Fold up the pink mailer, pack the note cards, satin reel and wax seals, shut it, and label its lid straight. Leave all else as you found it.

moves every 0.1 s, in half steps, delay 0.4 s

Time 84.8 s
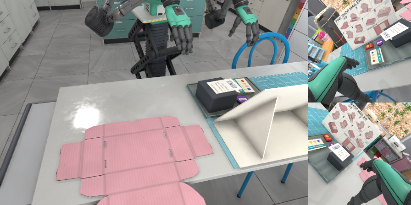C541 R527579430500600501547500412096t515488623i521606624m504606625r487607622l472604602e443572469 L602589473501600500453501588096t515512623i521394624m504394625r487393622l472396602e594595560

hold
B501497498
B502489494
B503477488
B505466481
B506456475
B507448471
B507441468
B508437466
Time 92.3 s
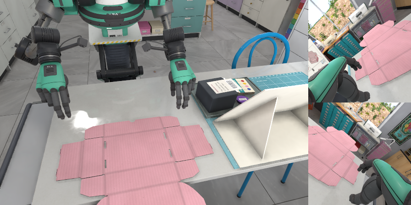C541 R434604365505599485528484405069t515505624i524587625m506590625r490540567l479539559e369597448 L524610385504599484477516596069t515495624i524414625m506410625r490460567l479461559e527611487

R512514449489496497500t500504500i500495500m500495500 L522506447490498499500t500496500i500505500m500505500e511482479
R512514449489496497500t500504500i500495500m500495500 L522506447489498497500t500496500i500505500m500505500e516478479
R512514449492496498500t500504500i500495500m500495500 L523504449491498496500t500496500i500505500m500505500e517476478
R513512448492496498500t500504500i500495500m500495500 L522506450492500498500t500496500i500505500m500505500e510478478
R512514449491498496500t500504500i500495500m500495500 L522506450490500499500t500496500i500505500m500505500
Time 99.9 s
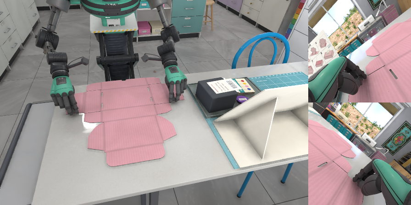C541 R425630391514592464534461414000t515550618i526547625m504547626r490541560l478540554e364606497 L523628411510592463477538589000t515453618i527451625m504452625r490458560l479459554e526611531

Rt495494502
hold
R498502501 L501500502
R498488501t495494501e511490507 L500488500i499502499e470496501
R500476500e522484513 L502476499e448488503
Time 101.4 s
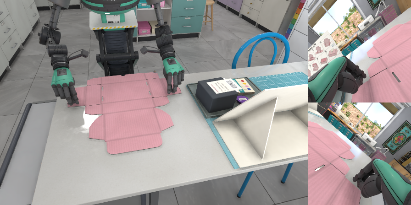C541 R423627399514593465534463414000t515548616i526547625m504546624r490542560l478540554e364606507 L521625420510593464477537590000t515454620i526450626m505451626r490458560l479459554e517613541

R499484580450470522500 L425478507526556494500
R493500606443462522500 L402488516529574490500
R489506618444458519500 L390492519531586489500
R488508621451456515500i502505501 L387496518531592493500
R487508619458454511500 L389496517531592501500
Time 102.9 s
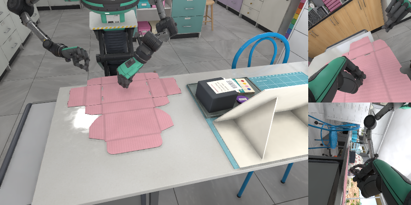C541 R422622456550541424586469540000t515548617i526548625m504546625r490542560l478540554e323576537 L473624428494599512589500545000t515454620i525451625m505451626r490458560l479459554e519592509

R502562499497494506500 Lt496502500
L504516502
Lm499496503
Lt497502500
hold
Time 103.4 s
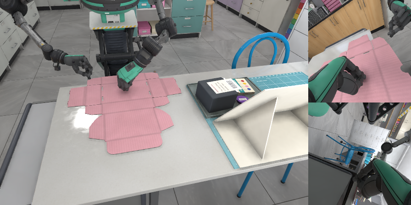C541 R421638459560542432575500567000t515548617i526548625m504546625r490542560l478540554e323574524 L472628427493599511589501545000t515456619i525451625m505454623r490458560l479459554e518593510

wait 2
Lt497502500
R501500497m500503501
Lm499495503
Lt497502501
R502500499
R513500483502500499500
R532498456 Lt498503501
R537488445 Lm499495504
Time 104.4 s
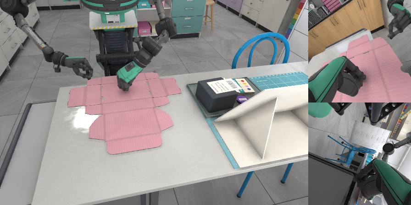C541 R421638459560542432575501567000t515548617i526548625m504546624r490542560l478540554e323573524 L472628428493599511589501545000t514457618i525452625m504454623r490458560l479459554e518594510

R526474457 Lt498503500
R514460476
R510448489
R517444497499500498500
R527446503
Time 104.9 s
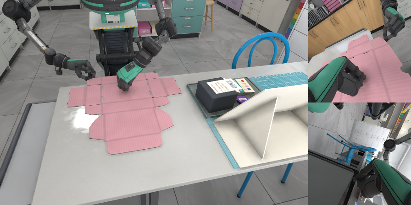C541 R427636450560543433575500567000t515548617i526548625m504546624r490542560l478540554e327578518 L472628428493599511589501545000t514457618i525452625m504454623r490458560l479459554e518594510

R539454507
R550466510 Lm499494504
R558480512
R560494511e522526478
R556510511e525534480
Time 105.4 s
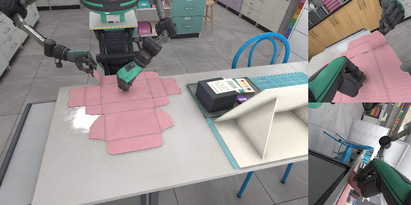C541 R431623449560542432575500567000t515548617i526548625m504546624r490542560l478540554e325573515 L472628428493599511589501545000t514457618i525452625m504455623r490458560l479459554e518594510

R551526512502498499500e528534481
R540532509
R527530507 Li500499500
R517520513 Li500500499
R512502528502502499500
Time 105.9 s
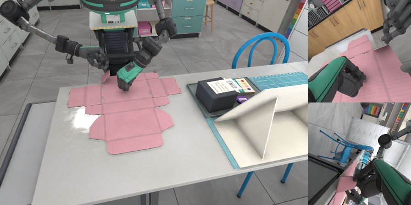C541 R445622452560542432575500567000t515548617i526548625m504546624r490542560l478540554e329577509 L472628428493599511589501545000t514457618i525452625m504455623r490458560l479459554e518594510

R509488539510504497500
R509482543524508493500t495493502
R512484532543514486500 Lt498502500
R512490516565524480500
R512494505582530474500 Li501498501
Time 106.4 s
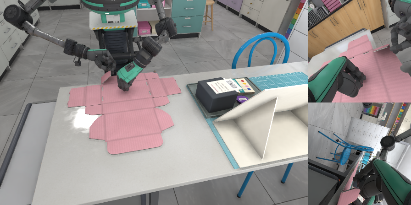C541 R451626457560543433575499566000t515548617i526548625m504546624r490542560l478540554e333581507 L472628428493599511589501545000t514458618i524454624m504455623r490458560l479459554e518594510

R511498498590532472500 Lt498502501
R511502496590532472500
R513502495590534472500
R527504498577534477500
R548510506557528490500
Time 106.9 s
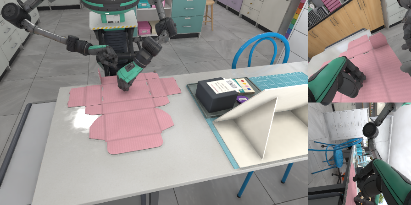C541 R453624464557565450582457538000t515548616i526548625m504546624r490542560l478540554e332579507 L472628428493599511589501545000t514458617i524453625m504455623r490458560l479459554e518593510

R558512512529518506500
R555514514501504521500 Li499501500
R549514515482492529500i502505501e557448408
R550514517475488533500t494484504i502506502m500505503r500499506l501499505e568452415
R559516521460480542500
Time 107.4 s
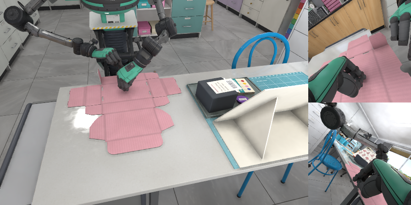C541 R463626465559579482575438475000t515547616i527548625m504546624r490542560l478540554e339579497 L472628428493599511589501545000t514458618i525452625m504455623r490458560l479459554e518594510

R570520524440470552500
R579526528425470554500t498493502m501502500
R587530530418476546500t502498502i499500500e680472451
R598534532419492532500t503495502i498498500m501500499e676532491
R605534533424506517500t504510498i496492497m500493496r500500499l500500499e651600536
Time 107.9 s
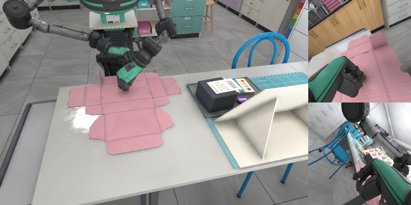C541 R477630469535585462593463503004t510533620i528554627m504550627r490541566l479539559e361565473 L472628427493599511589501545000t514458618i524452625m504455623r490458560l479459554e518594510

R575524528450508506500t505527489i494484493m499485491r500500497l500500497e592600545
R533508513479504501500t507541479i493479489m498480486
Rt505531483i494487493m498485489r500500497l501501497 Lm499494504
Rt503520489i496492496m498489492r500500497l501501498
Rt502513493i500493497m498492495l501501498
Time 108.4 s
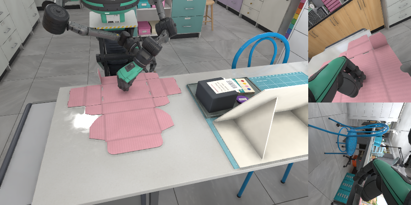C541 R499638474519554418598499522000t513535621i525548625m505547624r490541566l479539559e397570470 L472628428493599511589501545000t514458618i524452625m504455623r490458560l479459554e518593510

Rt501505497i503496499m498496498r500500497l500500498
R500502500t501498500i505500500m497500500l500500498
R500502500t499490502i501506502m498504502r500501497l500500498
Rr500501497l500501498
Rt500493502r500501499l500501499
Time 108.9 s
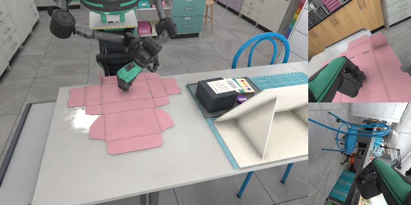C541 R501638475518550416598500521000t515542619i525545624m507546623r490541561l479540554e401576473 L472628428493599511589501545000t514458618i524452625m504454623r490458560l479459554e518594510

Rt501510497i499498499m500495497r500501501l500500501
Rt504528488i496489494m499486491
R501500486t506538480i494483490m498481487r500501500l501500500e494504501
R501498455t505528486i496489494m498487492r500501497l500501498e475508501
R501490434t503518491i497495497m498492495e472498496
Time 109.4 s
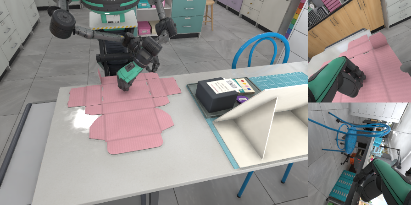C541 R501638475518550416598500521000t514534620i524547624m505549625r490542558l478541552e401577473 L472628428493599511589501545000t514458618i524452625m504455623r490458560l479459554e518594510

R503476447t501510495i500496498m498495497l500501498 Lm499494504
R504462467498500501500t500502498i502498499m497499499r499501498l500501498
R498450485t499493502i501504502m498503502r499501498
R486444492t499488503i501506502m500505503
R474446492t500501500i499499500m500499500r500499502l501499502e472464484
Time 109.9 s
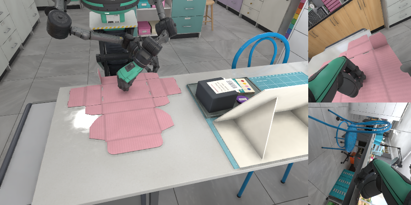C541 R501636466518551416598500521000t515543619i523546624m507546623r490543556l478542551e397577473 L472628428493599511589501545000t514458618i524452625m504455623r490458560l479459554e518593510

R462458487t502519492i496488495m499489493r500499503l501499503e461466486
R452470486t505535480i493480489m499481486e450472490
R445486486t504529483m497484488r500501500l500500501e444482496
R443502487t504528483i493485491m496485490r500500499l500500499e444490500
R447516485t504528484i495483490e446498504
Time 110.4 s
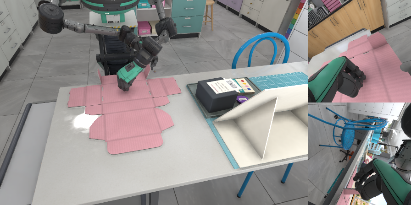C541 R496622462518550415598500521000t516542619i525547625m506547624r490543557l478542551e390568468 L472628428493599511589501545000t514458618i524452625m504454623r490458560l479459554e518593510

R454528485t504527485i495481490m497484490r500500499e454506509
R463534492t504526485i493479489m497482490e466512509 L505512501
R473530497t505528484i493477488m497481489e477512509 L505502501
R483520507i494481489m498485489e487510505 L505486501
R488502523t505530482m498486488e493506504 L508460502
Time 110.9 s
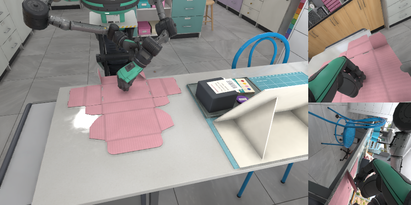C541 R482623459518550415598500521000t516545619i523548624m506545623r490543557l478541551e376566469 L472628428493599511589501545000t514458618i524452625m504454623r490458560l479459554e518594510

R491486536t505529484i494485491m499488490e497500502 L518440503500496500500t500497500i499502499m500500499r500500501l500501501
R493468532t502512493i498496496m499500496r500499502l500499501e497490499 L542432508499490498500t503480493i497510496m500510494
R496454516t499489502i501512501m500517502r500498506l501498506e497480495 L565440512496484498500t501510503i500497501m502499500r500501506l500501505
R501444495t498476504i501521502m500519502r500498508l501498505e495468491 L594452517495480496500t501510504
R505440476i501517502m500520504e494458490 L609462519495478496500t500511504r500501504
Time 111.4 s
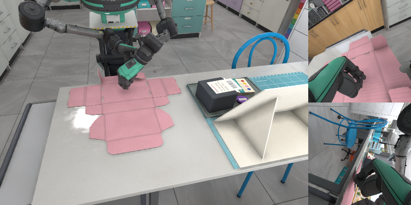C541 R477626463518550416598500521000t516546619i524547624m506545623r490543556l478541551e372568470 L474621428494599512589500546000t512460618i524453625m503449626r490458560l478460554e520592509

R507436468t499484503i500513501m501512502r500499504l500500502e492452491 L616462520494476494500t501505502
R507436468r500500502e493452492 L615466522494474494500t501501501m501500500
R507434468t501499501i499502500l500500502 L617464521494474494500
R506440471 L617464521496474493500t501500501
R505448474l500500502 L616464520496474493500m500501499
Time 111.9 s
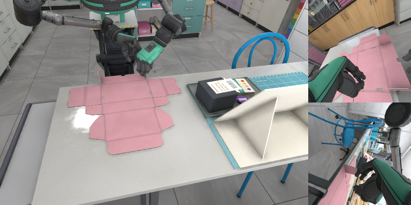C541 R477613462518550415598500520025t514526623i525567626m505566625r490541564l479539556e371561469 L495609431495600507580500560000t513465622i523452625m505448626r490460566l478461559e531591515

R505462481i500499499 L596470517495480496500t501492498i499504498m500507496r500500499
R501482490l501500501 L553482511t500502501i500498501m500501500r500500501
L515496502499496498500t500499502m501499500r500500501
R499500498 L499500498502498499500
L497500499502500499500t501496501
